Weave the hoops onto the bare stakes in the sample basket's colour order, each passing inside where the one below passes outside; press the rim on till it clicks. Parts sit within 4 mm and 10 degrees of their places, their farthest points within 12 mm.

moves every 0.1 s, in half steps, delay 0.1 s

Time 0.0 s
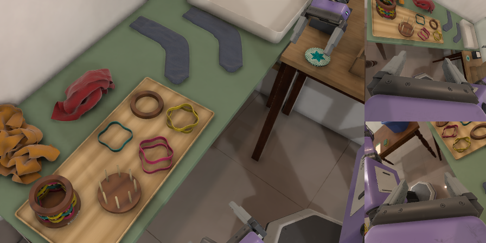C554 R595676442458565436433524570094e687689483 L521666312474564572572463559094e582693240

hold
L502498502
L505496512506500494500
L510490527513500485500
L518484551524500472500
L528474572535500457500
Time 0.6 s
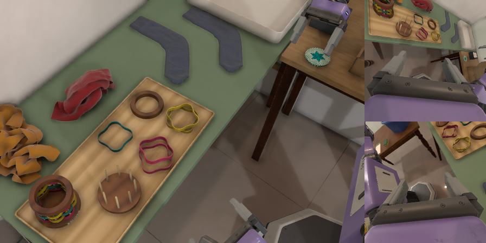C554 R595676442458565436433524570094e687689483 L522665315477562575569456557094e581692240

L535462594544500441500
L542446607552500424500
L543432617559500405500
L539416623563498385500
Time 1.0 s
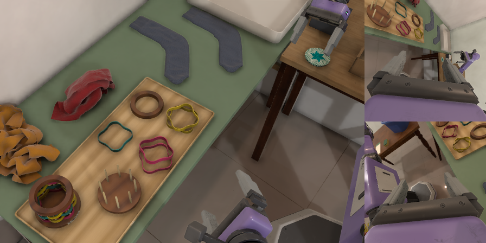C554 R595676442458565436433524570094e687689483 L529658330497546589548423542094e579689242

L528402624566498363500
L509390620566498341500
L481386614565498321500
L444390607561500305500e457478543
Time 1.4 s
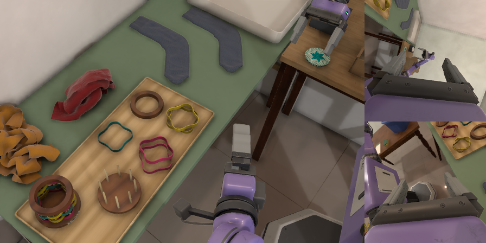C554 R595676442458565436433524570094e687689483 L532643348517508598476404512094e574684247

L405404597556502291500e453482548
L372428586554504281500
L347458574553506275500
L336494563553506273500
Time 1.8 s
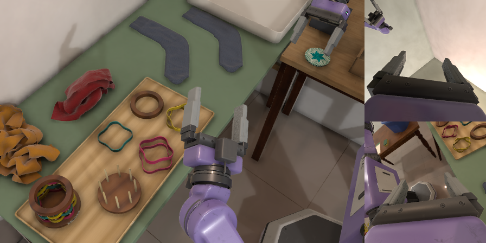C554 R595676442458565436433524570094e687689483 L517629362503467594403478495094e568681254

L334534555551504275500
L343578552549504278500
L362622553546502282500
L390662555540498286500
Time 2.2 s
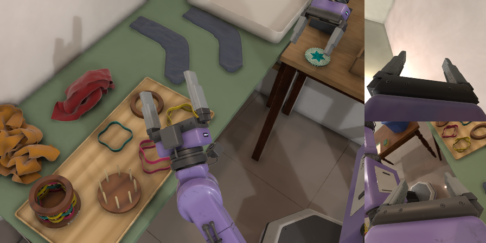C554 R595676442458565436433524570094e687689483 L493636371461465586441581506094e563680261

L424686554535494295500
L460700549527488307500
L491698541519482322500
L518686531510478341500
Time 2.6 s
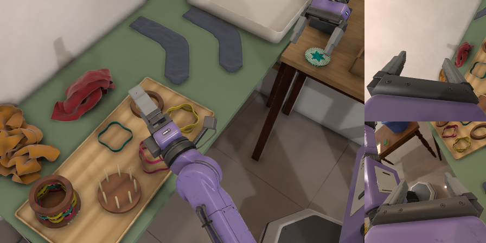C554 R595676442458565436433524570094e687689483 L483665379442506581538590521094e560678266

L538666523503476359500
L553644516499476376500
L559622508496476394500
L558600504493478410500
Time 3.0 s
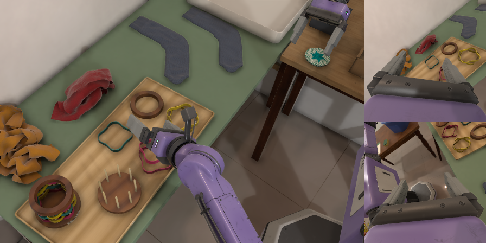C554 R595676442458565436433524570094e687689483 L489688382450545574584545529094e559676270

L554578500493482428500
L546558499492486444500
L534540499495490460500
L520522498
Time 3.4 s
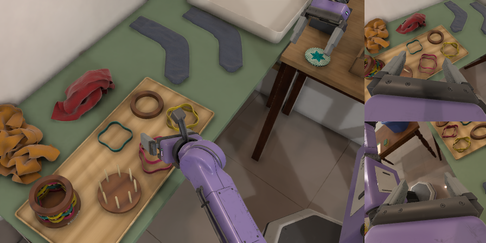C554 R595676442458565436433524570094e687689483 L497699382463563568592516536094e558675272

hold
hold
hold
L500502500
L500510502
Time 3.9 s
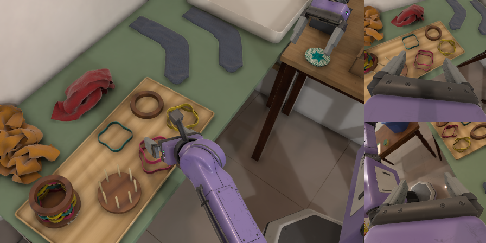C554 R595676442458565436433524570094e687689483 L498700382465565568592511537094e558675272

L498524504
L495548508
L493572513
L491592517
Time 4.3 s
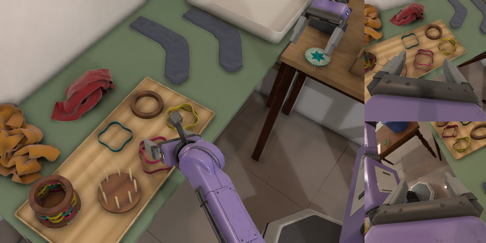C554 R595676442458565436433524570094e687689483 L497706383465565568592512537094e557677273

L491604519
L491602517
L493590515
L495564510
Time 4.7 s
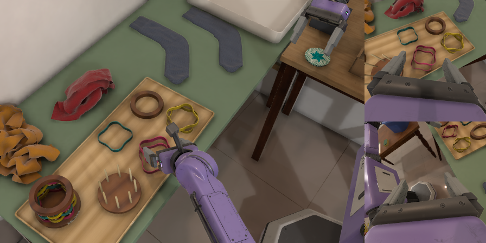C554 R595676442458565436433524570094e687689483 L496721386465565568592511537094e555681274

L498540506
hold
L500508500
hold
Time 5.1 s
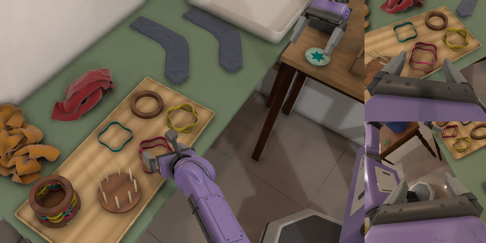C554 R595676442458565436433524570094e687689483 L496726386465565568592512537094e554682275

hold
hold
L498510502
L496522506
L495542514502498502500
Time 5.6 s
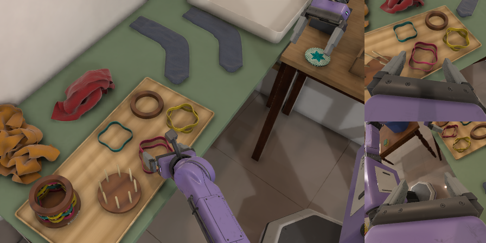C554 R595676442458565436433524570094e687689483 L495727387465565568592512537094e554683275

L492556521502496502500
L488560527502496502500
L486554529
L486540525
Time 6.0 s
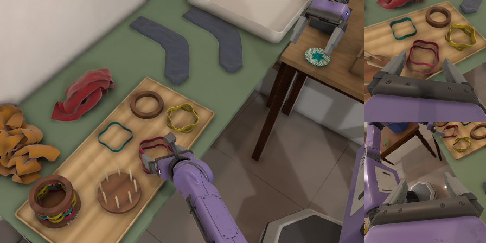C554 R595676442458565436433524570094e687689483 L494735390463564568591512539094e551685279

L490526521
L493514513
L497508508
hold
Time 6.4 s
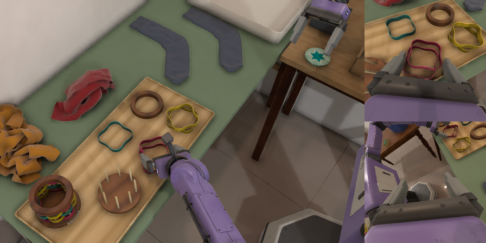C554 R595676442458565436433524570094e687689483 L493739393463564568591512539094e550686282

hold
hold
L500500500500500500485
hold
hold
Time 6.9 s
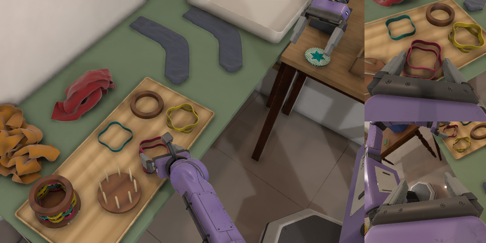C554 R595676442458565436433524570094e687689483 L492739393463564568591512539085e550686283

hold
hold
L500498500500500500493
hold
L500498500500500500504
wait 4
L500492500
L500480500502498500500
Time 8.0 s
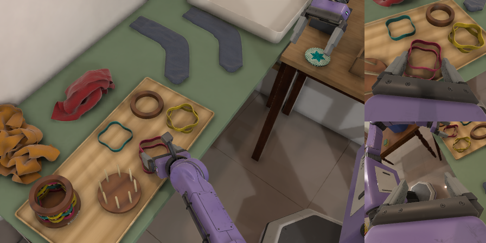C554 R595676442458565436433524570094e687689483 L492739393463564568591512539085e550686283

L500460502502488502500
L498444502504476502500
L496432502504464502500
L494428500506456502500
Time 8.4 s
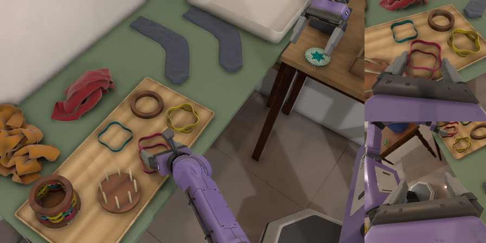C554 R595676442458565436433524570094e687689483 L492732393456562565587512547085e551682283

L490430497506452504500
L487432491508450503500
L483438483508450505500
L480442475510450505500
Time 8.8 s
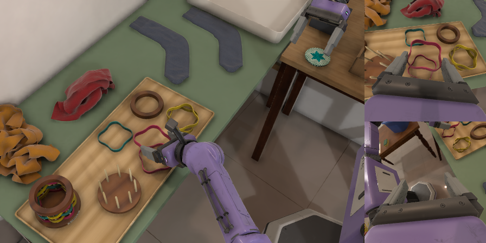C554 R595676442458565436433525570094e687689483 L490722392441560554573511568085e553675286

L476450470508448503500
L471454464508448503500
L467460456508448503500
L464468449508450503500
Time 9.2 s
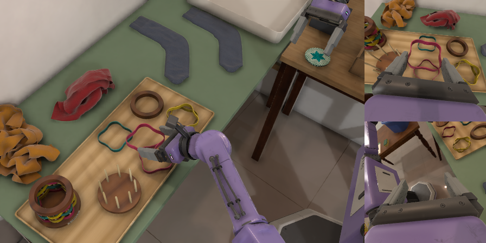C554 R595676442458565436433524570094e687689483 L486714387427556539552508585085e555670288

L461474441508450503500
L461480437508450503500
L459482433508448503500
L457484431506448504500
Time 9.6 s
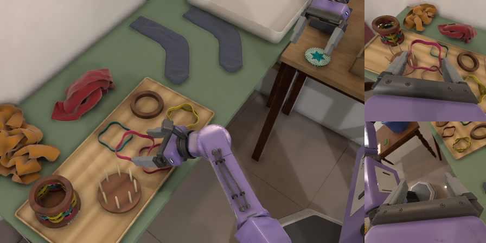C554 R595676442458565436433524570094e687689483 L480711378418554521528505596085e556667290

L456486429506448504500
L459488431506450504500
L461500435506458504500
L466512444506466502500
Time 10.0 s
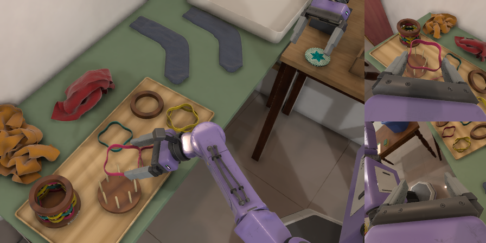C554 R595676442458565436433524570094e687689483 L474709368415552501502501600085e556666293

L475518460
L486516477502488500500
L493510488
hold
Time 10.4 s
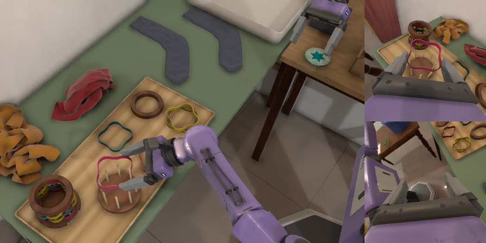C554 R595676442458565436433524570094e687689483 L471712363415552494493500600085e556667294

hold
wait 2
L500510500
L502522500
L502538500
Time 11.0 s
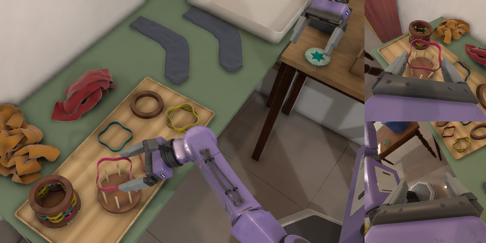C554 R595676442458565436433524570094e687689483 L470712363415552494492500600085e556667294

L502548500
L502548500
L502544502
L502542502
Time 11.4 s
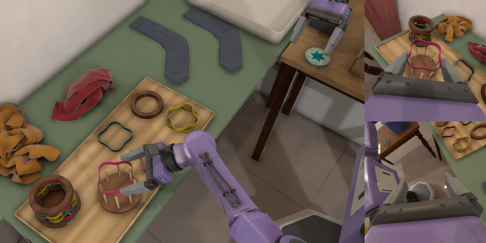C554 R595676442458565436433524570094e687689483 L471719363415552494492500600085e554669294

L500544500
L500558500
L500572500
L500578500
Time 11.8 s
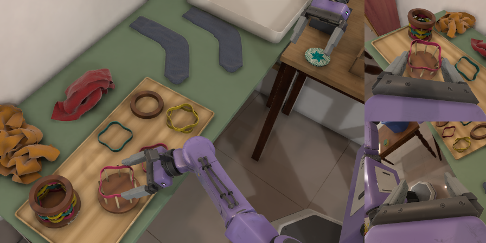C554 R595676442458565436433524570094e687689483 L471726363415552494492500600085e553672295

L500572500
L500554500
L500538500
L500522500
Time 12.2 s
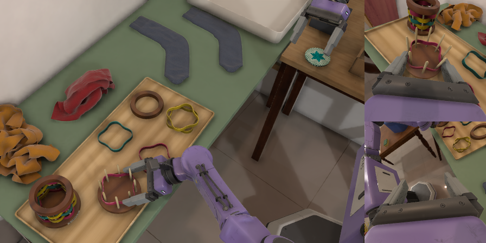C554 R595676442458565436433524570094e687689483 L471737363415552494492500600085e551676297

L500512500500500500510
hold
hold
hold
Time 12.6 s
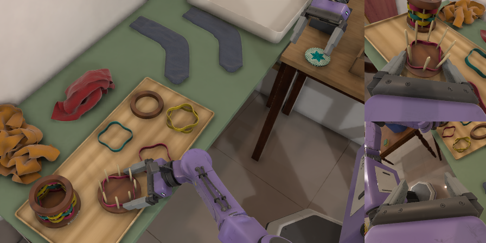C554 R595676442458565436433524570094e687689483 L471739363415552494492500600094e551677297

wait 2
L510496499
L524488500
L546476502
L565464509500502500500
L570460523500510500500
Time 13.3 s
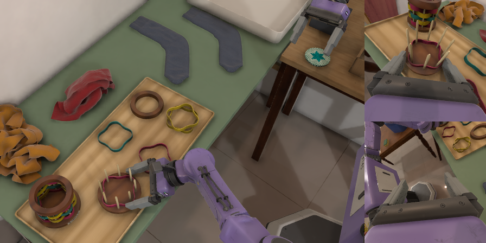C554 R595676442458565436433525570094e687689483 L474737363415552494493500600094e552674296

L565460537500522500500
L556466556498536500500
L549472568498546498500
L548480579498552498500
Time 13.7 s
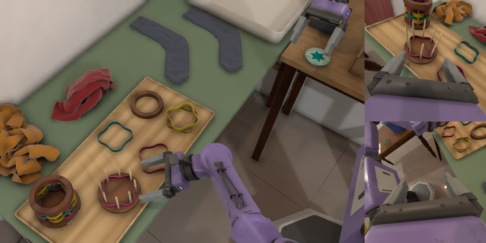C554 R595676442458565436433525570094e687689483 L484731369414552503504500600094e554671292

L548486583500554498500
L549490587500556498500
L551494586500556498500
L551494586500556498500
